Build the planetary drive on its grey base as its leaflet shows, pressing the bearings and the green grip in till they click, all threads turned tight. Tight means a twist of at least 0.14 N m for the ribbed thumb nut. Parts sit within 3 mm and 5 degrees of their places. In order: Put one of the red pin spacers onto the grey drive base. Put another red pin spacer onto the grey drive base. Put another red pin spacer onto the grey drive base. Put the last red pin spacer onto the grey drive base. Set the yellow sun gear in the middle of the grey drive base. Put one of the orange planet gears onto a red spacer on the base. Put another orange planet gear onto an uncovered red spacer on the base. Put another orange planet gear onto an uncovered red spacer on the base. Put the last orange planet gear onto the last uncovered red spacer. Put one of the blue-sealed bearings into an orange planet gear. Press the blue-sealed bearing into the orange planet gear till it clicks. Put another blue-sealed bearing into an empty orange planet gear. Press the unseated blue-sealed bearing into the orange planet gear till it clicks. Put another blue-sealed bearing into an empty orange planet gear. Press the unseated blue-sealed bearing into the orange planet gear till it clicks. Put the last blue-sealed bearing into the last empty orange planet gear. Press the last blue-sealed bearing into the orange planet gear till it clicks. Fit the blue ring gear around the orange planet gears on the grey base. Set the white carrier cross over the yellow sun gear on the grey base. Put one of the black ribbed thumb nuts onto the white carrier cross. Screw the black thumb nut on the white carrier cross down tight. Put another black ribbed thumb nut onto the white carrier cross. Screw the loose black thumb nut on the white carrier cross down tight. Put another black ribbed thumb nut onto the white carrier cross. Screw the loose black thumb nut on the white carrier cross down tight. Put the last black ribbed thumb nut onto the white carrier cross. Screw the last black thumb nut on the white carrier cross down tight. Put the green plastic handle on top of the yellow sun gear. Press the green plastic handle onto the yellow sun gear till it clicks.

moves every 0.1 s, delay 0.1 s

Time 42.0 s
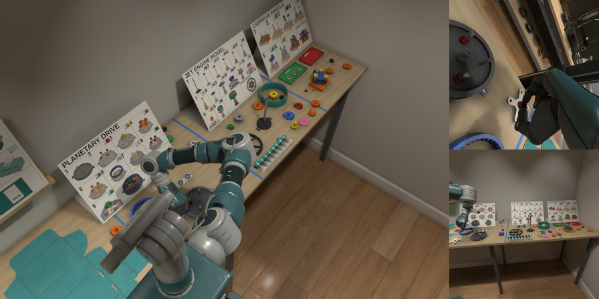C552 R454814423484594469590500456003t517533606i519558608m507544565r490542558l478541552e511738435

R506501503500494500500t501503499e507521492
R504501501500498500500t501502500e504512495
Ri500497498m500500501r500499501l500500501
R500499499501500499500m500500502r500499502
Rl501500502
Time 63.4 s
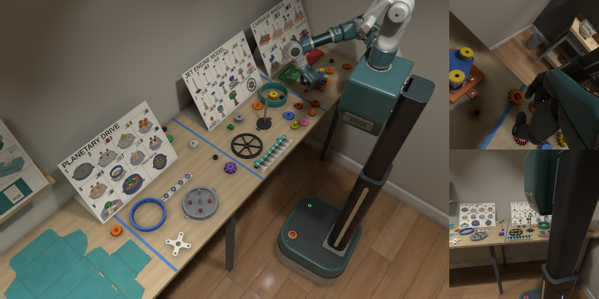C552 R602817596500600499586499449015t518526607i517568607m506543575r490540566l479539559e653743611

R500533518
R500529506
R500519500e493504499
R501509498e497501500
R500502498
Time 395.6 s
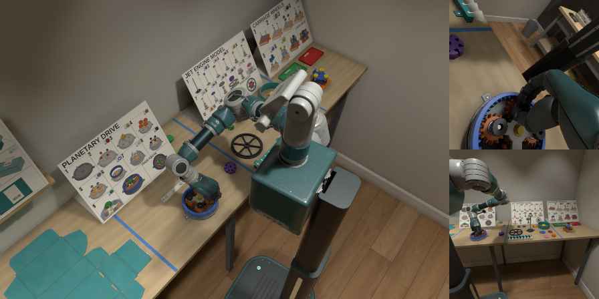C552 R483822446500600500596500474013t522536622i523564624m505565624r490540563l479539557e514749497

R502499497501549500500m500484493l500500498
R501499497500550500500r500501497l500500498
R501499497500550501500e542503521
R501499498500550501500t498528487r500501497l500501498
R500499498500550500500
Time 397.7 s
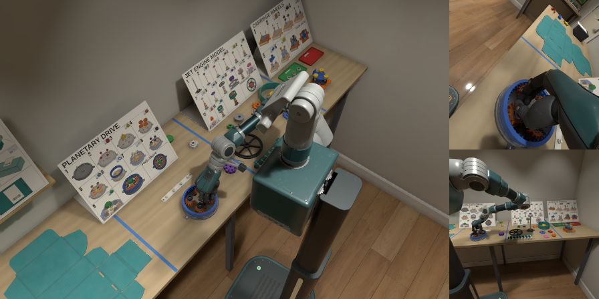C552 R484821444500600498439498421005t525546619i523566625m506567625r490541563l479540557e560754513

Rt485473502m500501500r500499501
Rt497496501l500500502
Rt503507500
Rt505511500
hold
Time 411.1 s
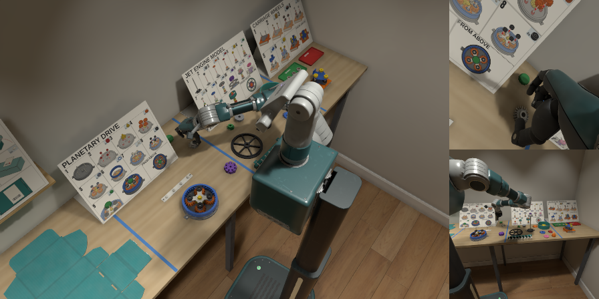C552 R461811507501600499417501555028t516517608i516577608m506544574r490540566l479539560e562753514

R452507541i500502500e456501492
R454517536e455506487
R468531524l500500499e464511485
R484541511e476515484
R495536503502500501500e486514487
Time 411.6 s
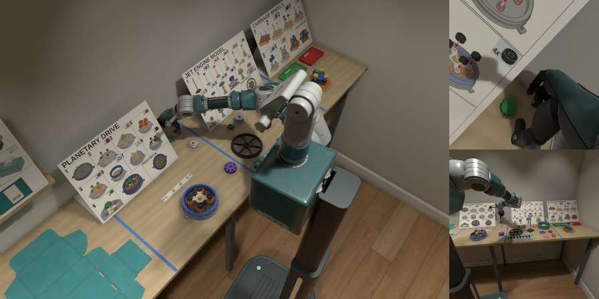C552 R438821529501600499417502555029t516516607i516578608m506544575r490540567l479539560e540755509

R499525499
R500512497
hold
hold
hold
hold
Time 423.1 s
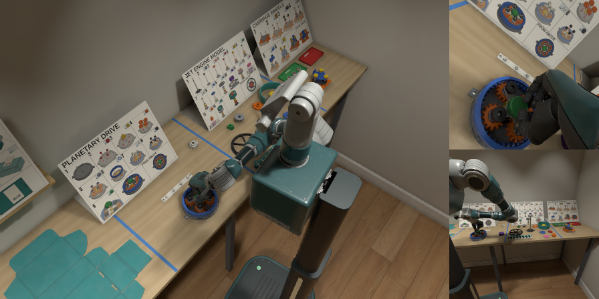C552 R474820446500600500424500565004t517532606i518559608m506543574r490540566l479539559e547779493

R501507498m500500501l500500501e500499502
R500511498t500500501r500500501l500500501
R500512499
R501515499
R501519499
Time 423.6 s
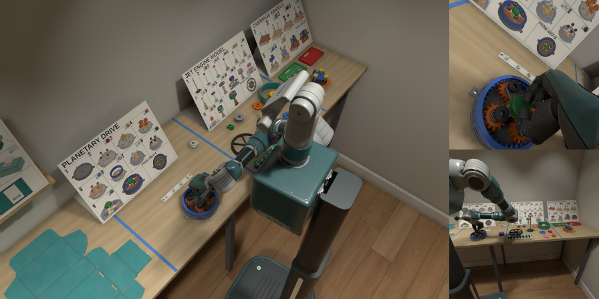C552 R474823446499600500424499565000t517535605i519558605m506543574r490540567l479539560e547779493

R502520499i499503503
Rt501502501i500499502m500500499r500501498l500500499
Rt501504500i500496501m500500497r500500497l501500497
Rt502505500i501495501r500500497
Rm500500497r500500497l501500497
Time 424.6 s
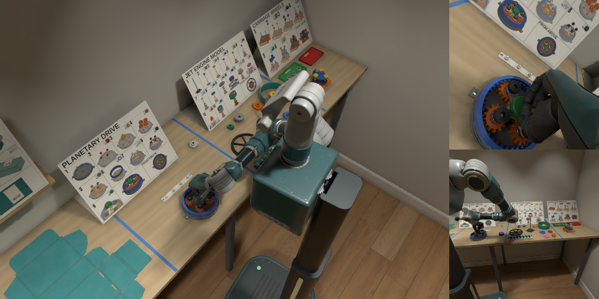C552 R474824446499600500424499565000t517541601i519555602m506543570r490540562l479539556e547779493

R502461498t499480504i497523503m500500502r500500502l500500503e488490506
R502448498t498486502i498514501m500500502r500500502e484488505
R505451498t498493500i499506500m500500503e486490504
R509464498e491492503
R513474498t500499499
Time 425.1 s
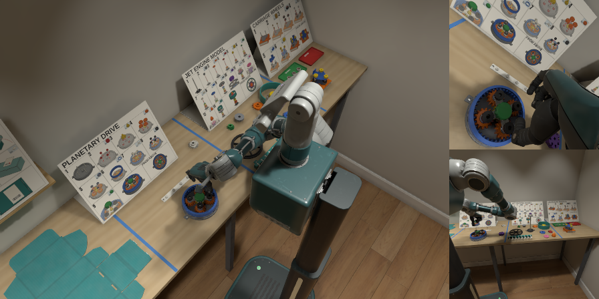C552 R476802445500600500424500565028t515518607i516578608m506543574r491540566l479539560e541775495

R513476497e488482512
R518478496e475455527
R525481497e472439532
R523488499e482451522
R512495499e493477508
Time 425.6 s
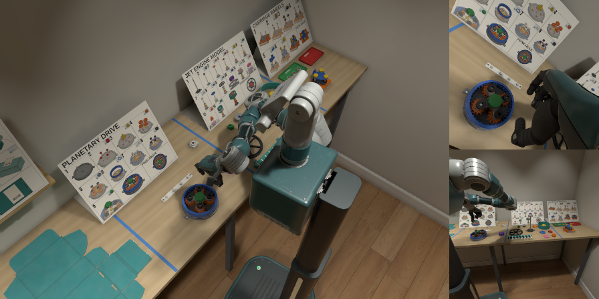C552 R486791444500600500424500565028t516517607i516577608m506543575r491541566l479539560e532759504

R503499498500500499500e498494502
Re499498500
R500500498
hold
hold
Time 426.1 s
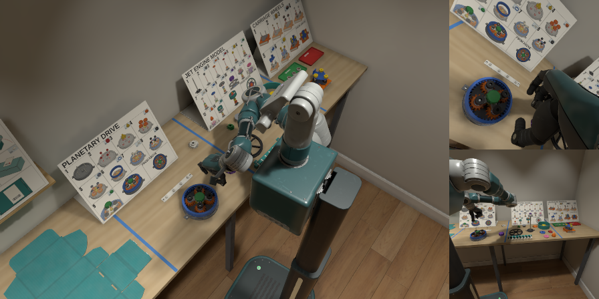C552 R487790444500600500424500565028t516517607i516577608m506543575r491541566l479539560e530753506

hold
hold
hold
hold
hold
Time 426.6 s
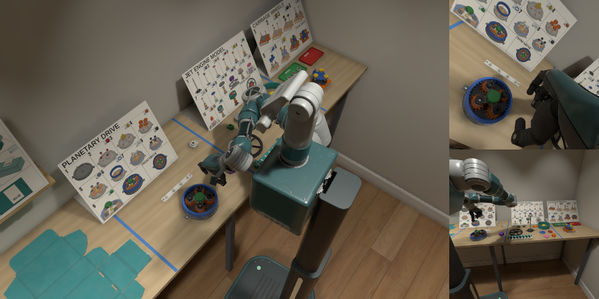C552 R487790444500600500424500565028t516517607i516577608m506543575r491541566l479539560e530753506

hold
hold
hold
hold
hold
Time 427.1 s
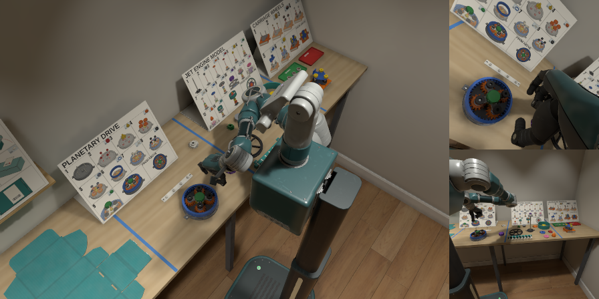C552 R487790444500600500424500565028t516517607i516577608m506543575r491541566l479539560e530753506

done
